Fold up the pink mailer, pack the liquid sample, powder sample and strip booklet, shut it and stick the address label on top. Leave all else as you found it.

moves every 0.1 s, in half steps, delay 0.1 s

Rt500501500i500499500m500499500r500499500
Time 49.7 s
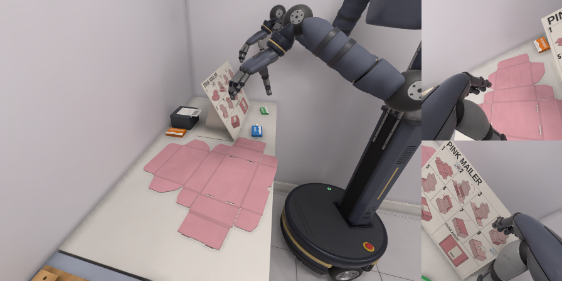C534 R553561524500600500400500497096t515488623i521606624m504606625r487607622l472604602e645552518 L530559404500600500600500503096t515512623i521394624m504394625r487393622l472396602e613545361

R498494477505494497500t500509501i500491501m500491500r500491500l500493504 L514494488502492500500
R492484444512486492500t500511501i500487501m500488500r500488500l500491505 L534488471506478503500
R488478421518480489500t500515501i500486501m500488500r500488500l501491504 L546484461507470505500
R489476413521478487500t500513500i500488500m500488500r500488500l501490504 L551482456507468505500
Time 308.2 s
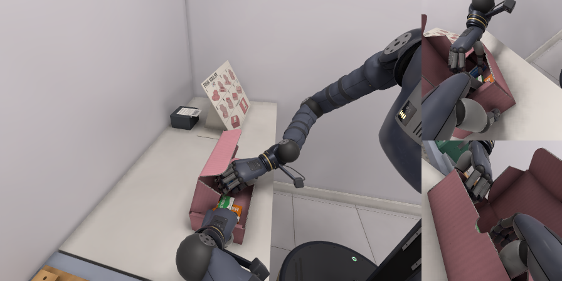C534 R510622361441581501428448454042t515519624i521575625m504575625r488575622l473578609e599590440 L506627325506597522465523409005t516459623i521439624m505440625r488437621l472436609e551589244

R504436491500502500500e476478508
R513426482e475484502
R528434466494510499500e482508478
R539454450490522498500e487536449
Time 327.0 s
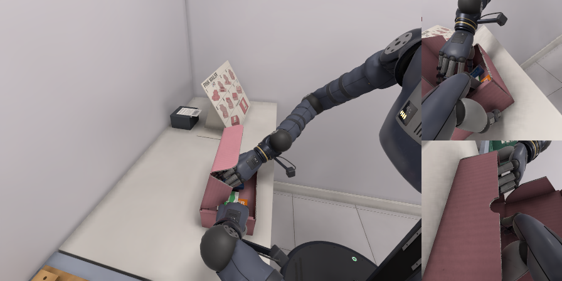C534 R508623370432571520450477416096t513491622i521606624m504606626r487607622l472603603e602589443 L514629331505597522471523407005t516460623i521440624m505441625r488437621l473439609e556592243

hold
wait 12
R497506491
R495506483
R494506477e488506486
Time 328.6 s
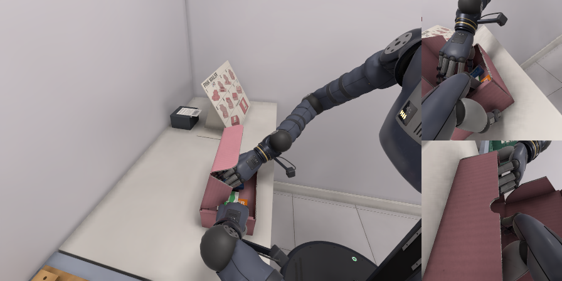C534 R508623369432571520450477416096t513490622i521606624m504606626r487607622l472603603e602590441 L514629331505597522471523407005t516460623i521440624m505441625r488437621l473439609e556592243

R494504477
R494504479
R496504477
R496504477
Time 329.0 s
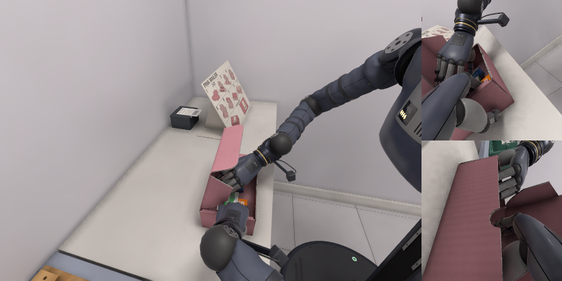C534 R507623365432571520450477416096t513490622i521606624m504606626r487607622l472603603e599591439 L514629331505597522471523407005t516460623i521440624m505441625r488437621l473439609e556592243

R496506479
R497506485
hold
hold
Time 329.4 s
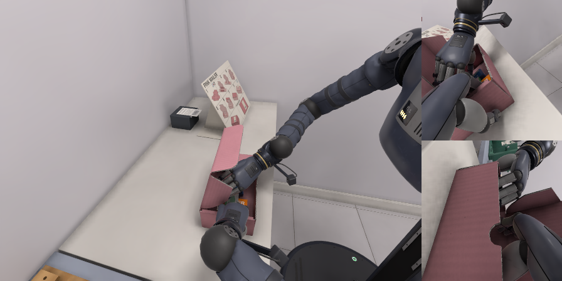C534 R506623361432571520450477416096t513490622i521606624m504606626r487607622l472603603e598592437 L514629331505597522471523407005t516460623i521440624m505441625r488437621l473439609e556592243

hold
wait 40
Rt506501500
hold
hold
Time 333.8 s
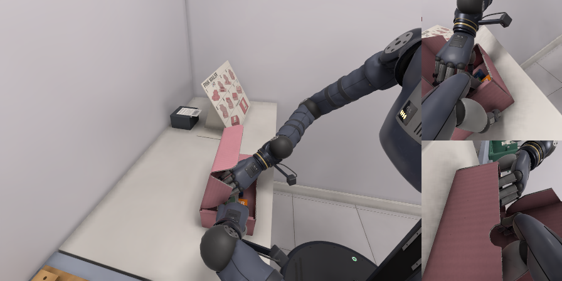C534 R506623361432571520450477416096t513490622i521606624m504606626r487607622l472603603e598592437 L514629331505597522471523407005t516460623i521440624m505441625r488437621l473439609e556592243

hold
hold
hold
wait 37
R500492498t504506504i500498501m500498500r500497500l500498501
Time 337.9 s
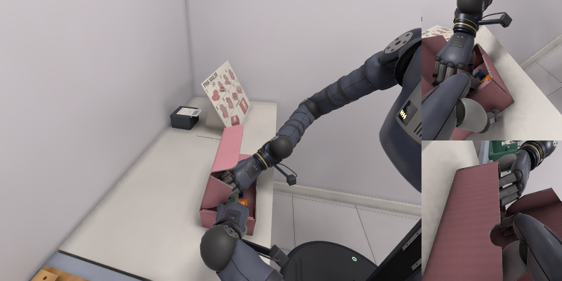C534 R506623362432571520450477416096t513491622i521606624m504606626r487607622l472603603e598592437 L514629331505597522471523407005t516460623i521440624m505441625r488437621l473439609e556592243

R505478497t502505503i500495502m500495500r500495500l500496502
R514466499t500504502r500495500
R526458503i500495501m500496500r500495500
R539454509498498500500i500498500m500496500r500497500
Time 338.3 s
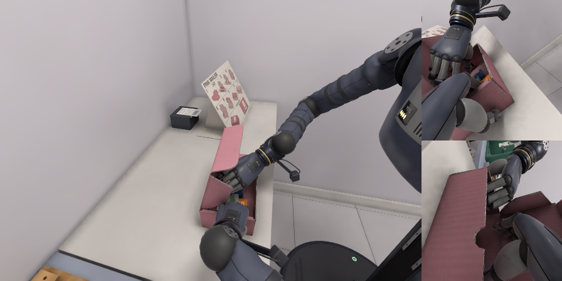C534 R509617362432571520450476417090t515495625i521599626m504601626r488601622l473597606e598590439 L514629331505597522471523407005t516460623i521440624m505441625r488437621l472439609e556592243

R548452515494494497500t500500499i500500499
R554452526491488494500i500503498
R556454537487480492500i500504498
R554464550486476487500i500505498
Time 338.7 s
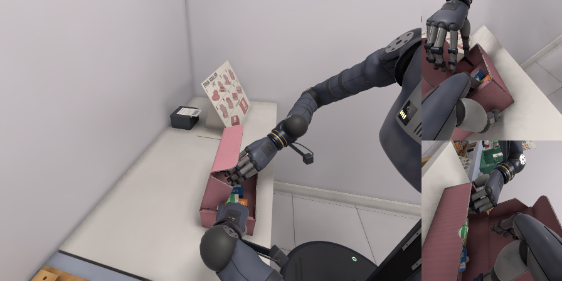C534 R521606366434574509457472414086t515496624i521595627m504598626r488599622l473597606e605581451 L514629331505597522471523407005t516460623i521440624m505441625r488437621l472439609e556592243

R550474560484474485500i500504498
R536488559486476485500i500506498
R522500557488480486500
R515504553490482488500
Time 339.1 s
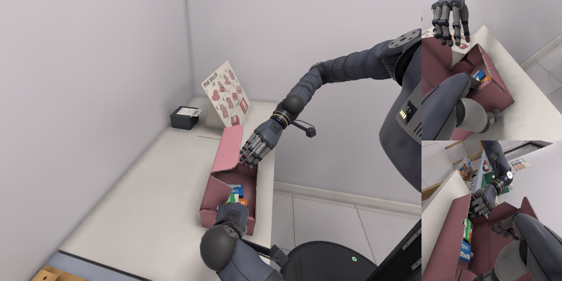C534 R530604378442581491470468410087t515495624i521596627m504598626r488599622l473597606e614559466 L514629331505597522471523407005t516460623i521440624m505441625r488437621l472439609e556592243

R509504542492486490500
R503502531493494493500
R499504526497498493500e501466506
R502504523499496496500e518502503
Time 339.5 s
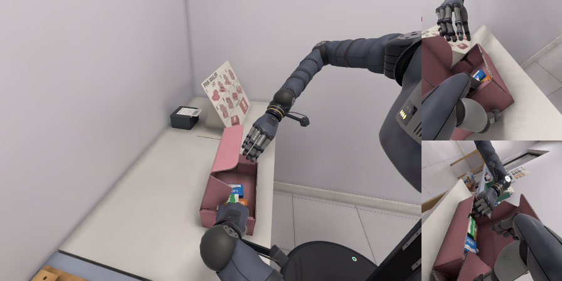C534 R532604385447583483474465410087t515495624i521596627m504598626r488599622l473597606e614545469 L514629330505597522471523407005t516460623i521440624m505441625r488437621l472439609e556592243

R505504519497494495500e526518503
R505502517497492495500
R505502519497492495500
R505502519497494495500
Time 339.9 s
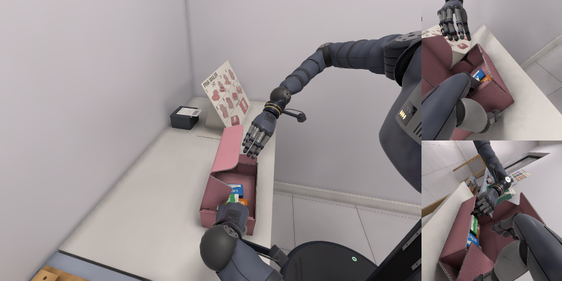C534 R533605390451584479477464410087t515495624i521596627m504598626r488599622l473597606e619549470 L514629330505597522471523407005t516460623i521440624m505441625r488437621l472439609e556592243

R505502515496494497500
hold
hold
R498500500
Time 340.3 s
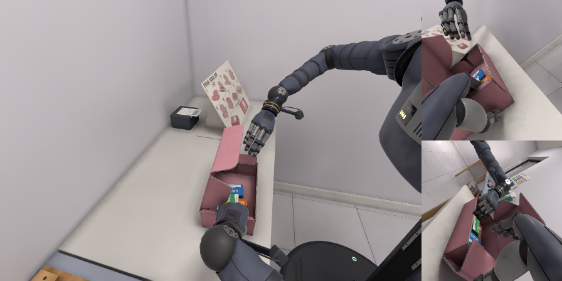C534 R534605392452584476479463410087t515495624i521596627m504598626r488599622l473597606e621550470 L514629330505597522471523407005t516460623i521440624m505441625r488437621l472439609e556592243

hold
R500506500498500500500t500502501i500503499m500498500r500497500l499500500
R500526502494500499500
R499546504490498500500t500502500r500498500l500501500
R497550504488498500500
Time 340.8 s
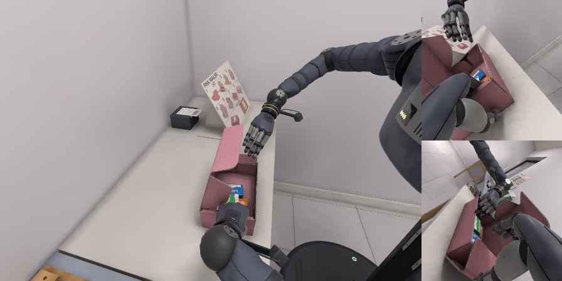C534 R534610392453584472480459411084t516497625i521595627m504597626r488597622l472595607e622555468 L514629330505597522471523407005t516460623i521440624m505441625r488437621l472439609e556592243

R496544497490498500500
R496532487i500505498
R496518479t500505501i500506499m500499500
R492504474505500497500t499500500i500508498m500500499l500501499e470492499
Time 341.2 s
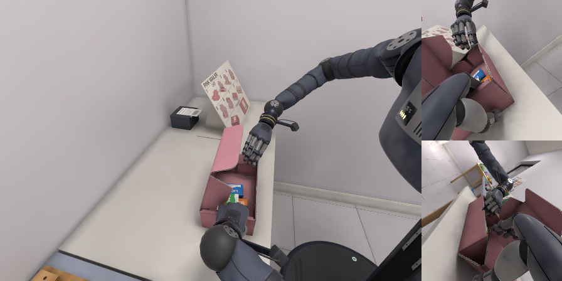C534 R533617390453582468481455413083t515499624i521597627m504596626r488597622l472597606e621562466 L514629330505597522471523407005t516460623i521440624m505441625r488437621l472439609e556592243

R489496472509498496500i500502499l500499500e457476502
R485494471511498494500t500499500i500497500l499500500 Lt501490497i500506498l500501500
R484496467512498492500
R481498468514498492500i500497500m500500501
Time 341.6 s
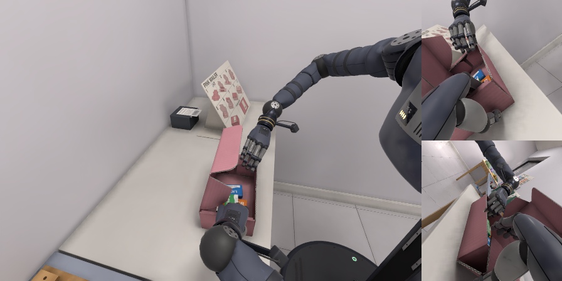C534 R531617384457586474480462410086t515496624i521598626m504596625r488597622l472597606e611556466 L514629330505597522471523407005t516461623i521440624m505442624r488437621l473440609e556592242

R482500476513500494500t500507501i500501500m500497501r500496500l501497502
R481502480513500494500t500511501i500499500m500496500
R483504483513498494500t500512501i500498501m500496500
R482506487513498496500t499498500i500498500m500502500r500503500l500502499
